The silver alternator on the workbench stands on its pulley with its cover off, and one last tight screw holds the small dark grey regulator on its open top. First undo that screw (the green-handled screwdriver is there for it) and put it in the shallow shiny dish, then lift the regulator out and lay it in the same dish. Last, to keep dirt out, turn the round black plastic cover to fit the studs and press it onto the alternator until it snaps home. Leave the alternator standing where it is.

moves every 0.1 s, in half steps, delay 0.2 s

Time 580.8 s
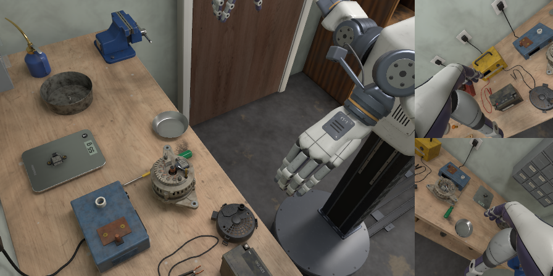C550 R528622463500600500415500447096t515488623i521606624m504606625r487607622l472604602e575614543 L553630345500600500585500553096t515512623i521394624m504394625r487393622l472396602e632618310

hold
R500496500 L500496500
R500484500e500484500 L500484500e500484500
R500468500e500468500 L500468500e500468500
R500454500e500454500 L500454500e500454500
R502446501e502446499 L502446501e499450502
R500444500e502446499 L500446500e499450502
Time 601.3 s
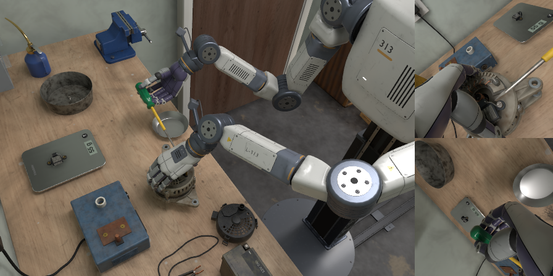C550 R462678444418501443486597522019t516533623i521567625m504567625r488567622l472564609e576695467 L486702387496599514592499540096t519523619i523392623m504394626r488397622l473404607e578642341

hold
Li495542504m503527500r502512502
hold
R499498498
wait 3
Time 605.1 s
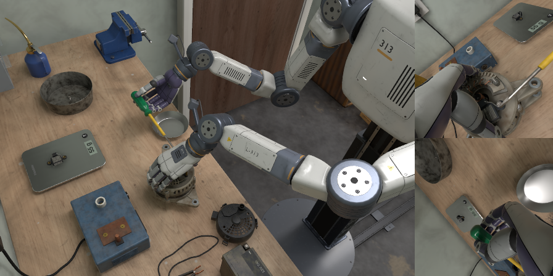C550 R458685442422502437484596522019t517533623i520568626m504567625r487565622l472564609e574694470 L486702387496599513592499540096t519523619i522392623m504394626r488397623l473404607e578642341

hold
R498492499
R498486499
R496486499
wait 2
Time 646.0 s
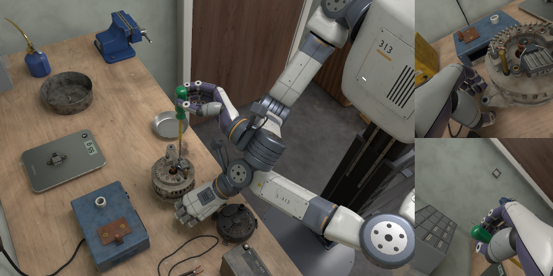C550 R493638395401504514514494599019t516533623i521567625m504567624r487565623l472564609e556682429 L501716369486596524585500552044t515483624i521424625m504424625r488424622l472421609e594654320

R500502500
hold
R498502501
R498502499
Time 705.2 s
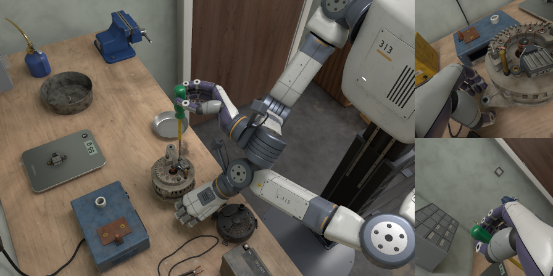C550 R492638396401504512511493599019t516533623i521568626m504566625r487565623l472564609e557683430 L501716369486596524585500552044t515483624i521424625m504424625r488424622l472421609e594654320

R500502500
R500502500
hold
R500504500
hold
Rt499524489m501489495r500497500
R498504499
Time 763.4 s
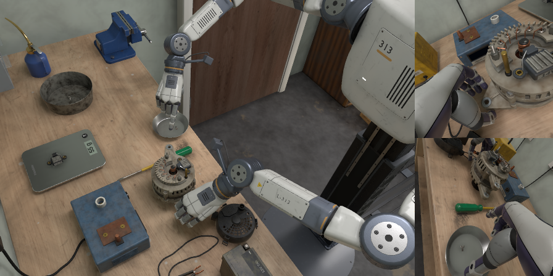C550 R485708448499600493486493401072t515488623i515606624m506544574r490540566l478539559e541628525 L501716369485596524585500552044t515483624i521424625m504424625r488424622l472421609e594654320

R502456484t500509501i500489501
R503438476t500512501i500488501
R504422464t500510500i500489500
R505412454t500510500i500489500
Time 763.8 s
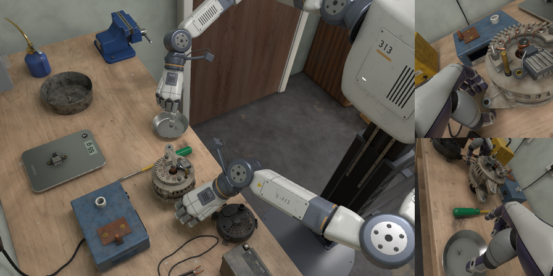C550 R485702446499600493486493401058t515497625i515596626m506544574r490540566l478539559e541627525 L501716369486596524585500552044t515483624i521424625m504424625r488424622l472421609e594654320

R502420440t500510500i500489500
R499436429t500510500i500489500
R495456413t500510500i500489500e464540457
R493470405500498500500t500509500i500495500e456544442
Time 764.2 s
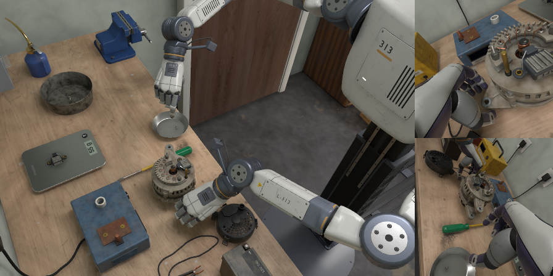C550 R485685434499600493486493401036t515511625i515581626m506544574r490540566l478539559e538626523 L501716369485596524585500552044t515483624i521424625m504424625r488424622l472421609e594654320

R495482405500494500500t500503500e456546436
R499486413502488501500t500511498i501486497m500500499r500500499l500500499e457540432
R505492429502480501500t500503500i500497500m500500501r500501500l501500500
R508494440502472501500t501515497i501486497m500500499r500500499l501500499
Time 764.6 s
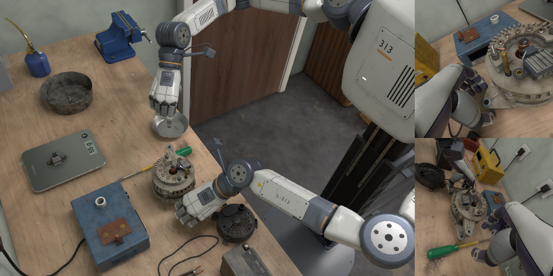C550 R484680416499600494490494401023t515520625i516572625m506544574r490540566l478539559e530635511 L501716369486596524585500552044t515483624i521424625m504424625r488424622l472421609e594654320

R513496452504468501500t500498500i499505501m500500501r500500501l500500501
R516498457504464501500
R517500461504462501500
R517500461504462501500
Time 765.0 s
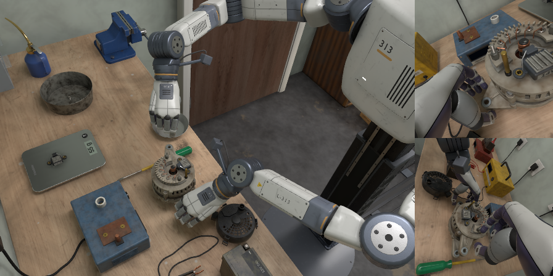C550 R486679407500600496508496400013t515527623i516567625m506543574r490540566l479539559e525639502 L501716369486596524585500552044t515483624i521424625m504424625r488424622l472421609e594654320

R517502461504464501500
R516504463504466499500
R517508467504472499500
R517514469502478501500
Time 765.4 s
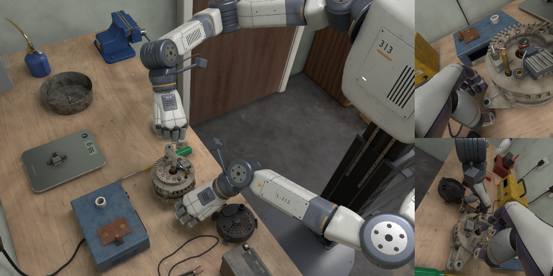C550 R490680398500600499536499407021t515522624i515572625m506544575r490540566l478539560e520642489 L501716369486596524585500552044t515483624i521424625m504424625r488424622l472421609e594654320

R516522471502486501500
R516528473
R514528479500498500500
R511524484
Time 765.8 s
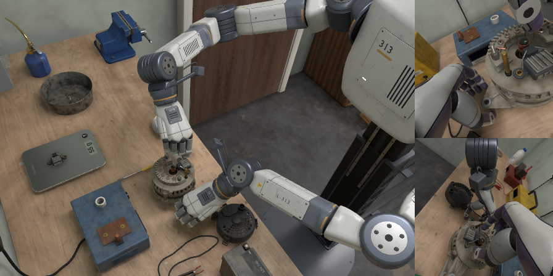C550 R493684392500600500546500411021t515522624i515572625m506544575r490540566l478539560e518644482 L501716369486596524585500552044t515483624i521424625m504424625r488424622l472421609e594654320

R505512491
hold
hold
hold
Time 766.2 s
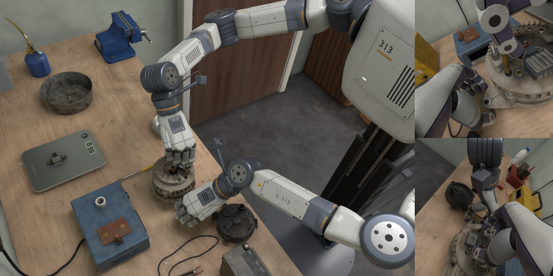C550 R494687390500600500546500411021t515522624i515572625m506544575r490540566l478539560e519646481 L501716369486596524585500552044t515483624i521424625m504424625r488424622l472421609e594654320

R502508501500496500500
R504518501500492500500i500499500
R504524501500490500500t500505500i500495499m500500499r500500499l501500499
R502524501500490500500t500500501i500499500r500500499l501500500
R502522501t500500501r499500500
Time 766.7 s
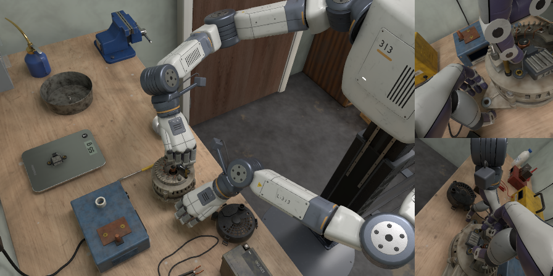C550 R495689390500600500550500413019t515523624i515570625m507543574r490540566l478539560e519647480 L501716369485596524585500552044t515483624i521424625m504424625r488424622l472421609e594654320

R502518501m500500501r500500501
R500510500
hold
R500500500
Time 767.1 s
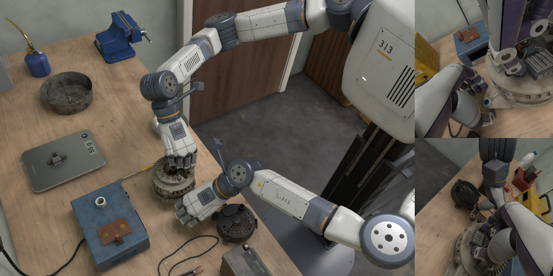C550 R495693390500600500552500415019t515523625i515570625m507543574r490540566l479539560e520648479 L501716369486596524585500552044t515483624i521424625m504424625r488424622l472421609e594654320

Rt500507499i500495500
hold
Rt500507500i500495500
Rt500502499i500497499r500500499
Rt501508498i501491498m500500498r500500498l500501498
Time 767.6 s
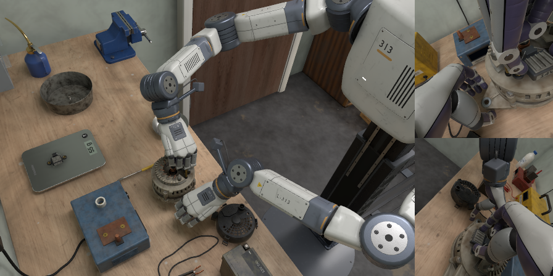C550 R495693390500600500552500415014t515527625i515568626m507543575r490540566l479539560e520648479 L501716369485596524585500552044t515483624i521424625m504424625r488424622l472421609e594654320

Rt501515495i502485495m500500497r500500497l500500497
Rt501511497i502489497m500500497r500500497
Rt501505499i501495499m500500497r500500497l500500497
Rt500503500i500497500m500500497r500500497
Rt500504499i500496499m500500497r500501498
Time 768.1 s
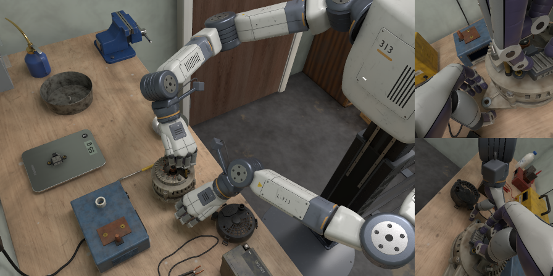C550 R495692390500600500552500415005t515532623i516562624m507543572r490540563l479539557e520648479 L501716369485596524585500552044t515483624i521424625m504424625r488424622l472421609e594654320

Rt500505499i500495499m500500497r500501498l500501498
Rt501507498i501494498
Rt501508498i501493498m500501498r499501498
hold
R499500502t501510497i501491497m500501498r500501498l500501499
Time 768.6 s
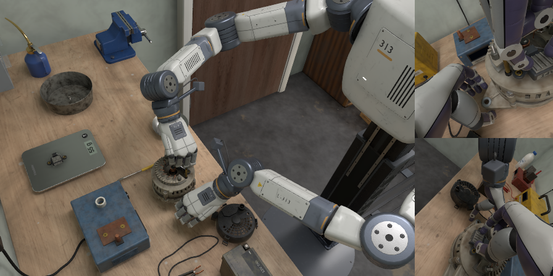C550 R495692390500600500552500415005t515532623i516561624m507544567r490541560l478540554e519648479 L501716369485596524585500552044t515483624i521424625m504424625r488424622l472421609e594654320

R499492502t501511497i501490497m500500498r500501498l500501498
R501478502t501512496i502489496m500500497r500501498e494484507
R502462501
R502460501
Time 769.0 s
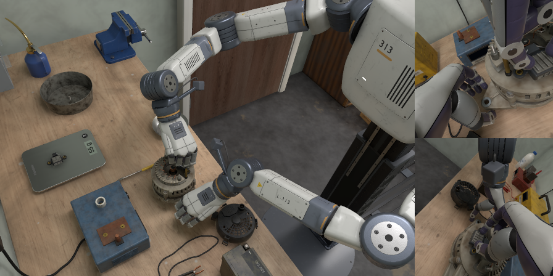C550 R495691390500600500552500415005t515532623i516561624m507545565r490542557l478541552e519647480 L501716369486596524585500552044t515483624i521424625m504424625r488424622l472421609e594654320

R504464501
R502476501
hold
R500498500
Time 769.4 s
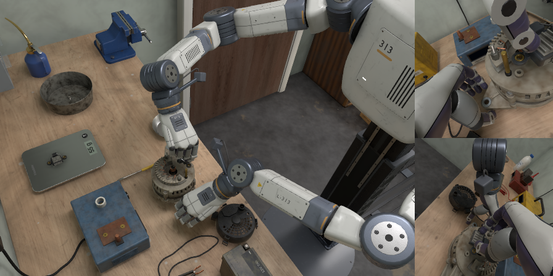C550 R496684391500600500552500415005t515533623i516561624m507545563r490543557l478541552e518644480 L501716369485596524585500552044t515483624i521424625m504424625r488424622l472421609e594654320

hold
hold
R495498511 L504494495t500512500i500488500m500488500r500487500l500489500
R489494524 L507488491t500506500i500494500m500494500r500493500l500493500
R479490544500502500500 L508482486t500516500i500485500m500484500r500484499l501489498
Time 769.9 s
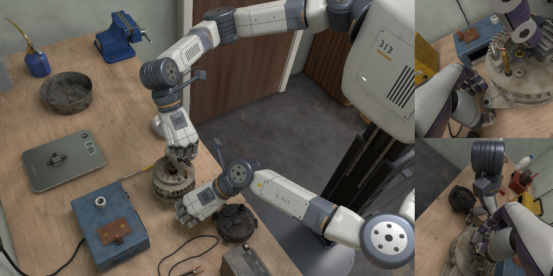C550 R496683391500600500552500415005t515533623i516561624m507545563r490543557l478541552e518644480 L501716369486596524585500552044t515483624i521423625m504424625r488423622l472421609e594654320

R475490560500506500500 L511482484t500523498i500480499m500477500r500478499l500484493
R474496572500516500500 L512482487498498499500t500529494i500468492m500467493r500472494l500476488
R477504575500524500500 L511484491t501527489i500473488m500477492r500474490l499477485e504486485
R479510575500532500500 L513484491499494498500t501518491i500483491m500484491
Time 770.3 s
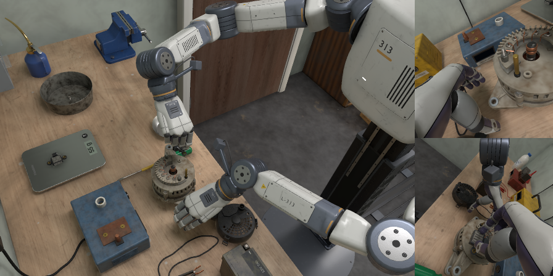C550 R491682402500600500548500412005t515533623i516561624m507545563r490543557l478541552e520642489 L503712366485596523585500553096t515510623i521395624m504394624r487394621l472398603e596652316

R482512572500538500500 L517486492497492495500t499509494r500491495l500493494
R483516568500540500500 L524486496496484493500t499504498l499496496
R484516566500540500500 L530486498494476492500l499497497
R486518565500540500500 L537486502491470489500
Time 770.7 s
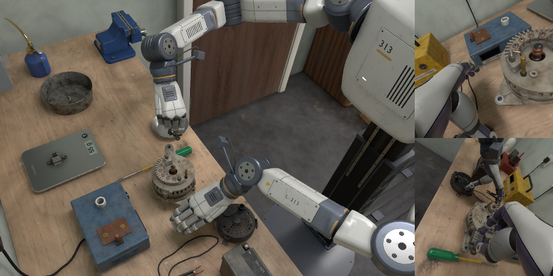C550 R488684414500600500528500404005t515533623i516561624m507545563r490543557l478541552e524640500 L506710365486597521583499556096t515527614i521378615m504379616r487378612l472384593e597650315

R486520567500540500500 L540486505489466487500
R483530568500536500500 L542486505489464487500
R483540568500530500500 L542486505489464487500e478498525
R484554564500522500500 L542488505487464486500
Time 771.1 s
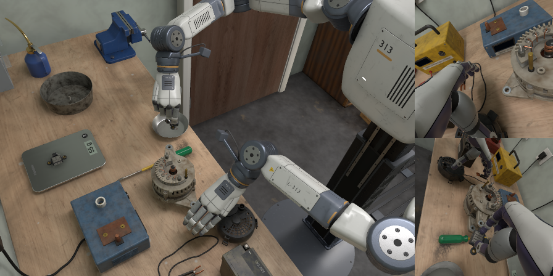C550 R485688427500600500502500400005t515533623i516561624m507545563r490543557l478541552e532635513 L513707364489599513569498572096t515528614i521378615m504378615r487378612l472384593e595651317

R485566562500516500500 L541488503487464486500
R483580562 L539492502491464487500
R483586560e507508504 L536496498493462490500
R486582550 L533504493494462492500l500498498
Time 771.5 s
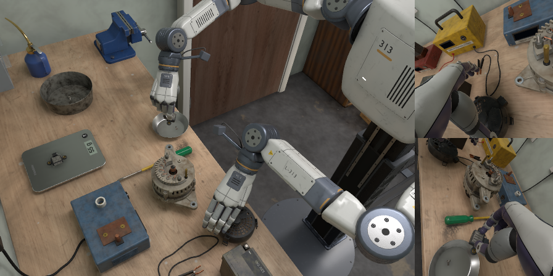C550 R482699440500600500487500401005t515533623i516561624m507545563r490543557l478541552e537631520 L522704365496600504549499587096t515528614i521378615m504378615r487378612l472384593e592651322

R489566539 L528512487497462495500
R493552525 L525516486499464498500e498506508
R496536513 L521514485501470498500e494492500
R498530506 L513510489499478498500e492486498
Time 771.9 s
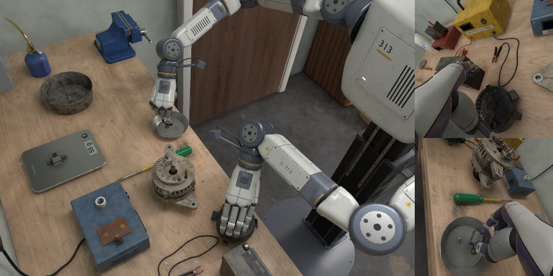C550 R479714450500600500487500401005t515533623i516561624m507545563r490543557l478541552e538634520 L528705363499600500524500597096t515528614i521378615m504378615r487378612l472383592e591654326

R499526504 L508508492500486500500e494490498
R499524502 L504504499500494500500
R500522500
hold
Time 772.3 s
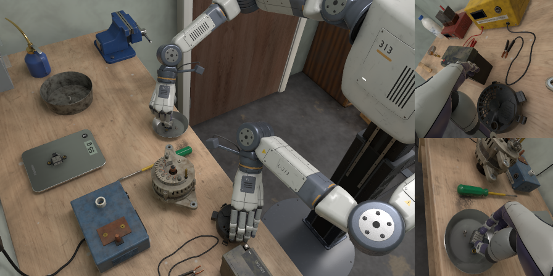C550 R479721451500600500487500401005t515533623i516561624m507545563r490543557l478541552e538638519 L531707361500600500510500599096t515528614i521378615m504378615r487378612l472383592e590652326

R502506501
hold
L498500499
hold
hold
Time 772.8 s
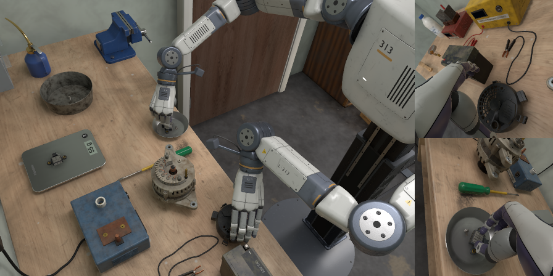C550 R479722451500600500487500401006t515532623i516561624m507545563r490543557l478541552e538639518 L531707361500600500510500599096t515528614i521378615m504378615r487378612l472383592e590652326

Rr500501499l500501499
Rt501508498i501493498m500500502r500500501l501500501
Rt501499500i500501500m500497504r500499502l500500503
Rt500493501i499507501m499499509r500498505l501498507
Rt500492501i499508501m499500508r500498507
Rt500491502i498509502
R500504500t500491502i499503501m500500502r500499504l500499502
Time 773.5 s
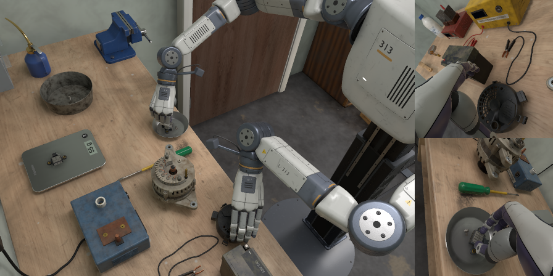C550 R479722451500600500487500401009t515530623i516567625m506543571r490541562l479540557e538639518 L531707361500600500510500599096t515528614i521378615m504378615r487378612l472383592e590652326

R499496502t500491501m500500502r500500502
R499484502t500490501i500500499
R499462502
R497442495496500499500t500499500i500501500
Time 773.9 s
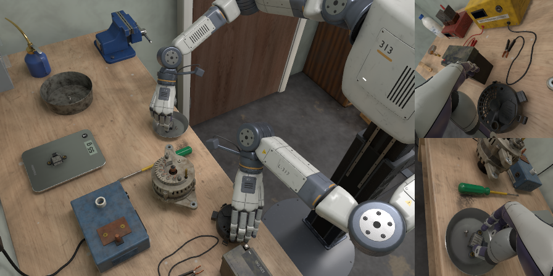C550 R479721451500600500487500401019t515523625i515570626m506543574r490540566l478539559e538639518 L531707361500600500510500599096t515528614i521378615m504378615r487378612l472383592e590652326

R492436483489496495500t500503499
R486440469482492491500
R478452459475490487500t500503500
R474462453471490486500
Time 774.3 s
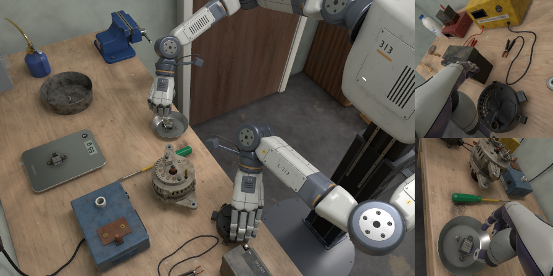C550 R478710449502600495488496401022t515520624i515572626m506543574r490540566l478539559e538635520 L531707361500600500510500599096t515528614i521378615m504378615r487378612l472383592e590652326

R472468451469488483500
R473468449469486483500
R473468447467486483500
R475470449469488485500
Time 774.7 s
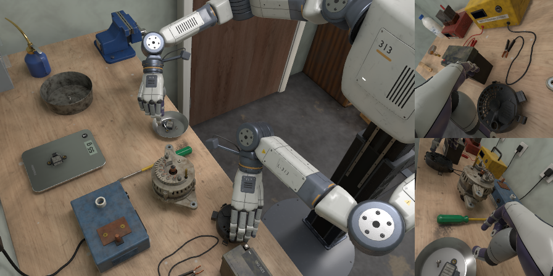C550 R473703439513596477494477403020t515522625i515572626m506543574r490540566l478539559e535642513 L531707361500600500510500599096t515528614i521378615m504378615r487378612l472383592e590652326

R477474456473490486500
R479478463477492487500
R487486473484494491500
R493490481489496495500
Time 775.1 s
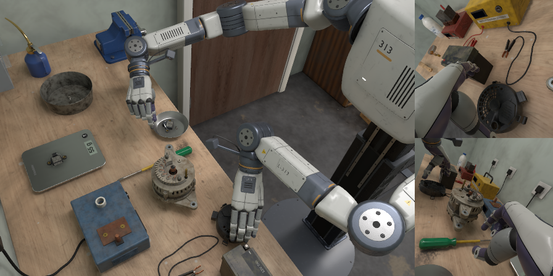C550 R468696428526587457499456410020t515523625i515572626m506543574r490540566l478539559e527650496 L531707361500600500510500599096t515528614i521378615m504378615r487378612l472383592e590652326

hold
R499498498
hold
hold
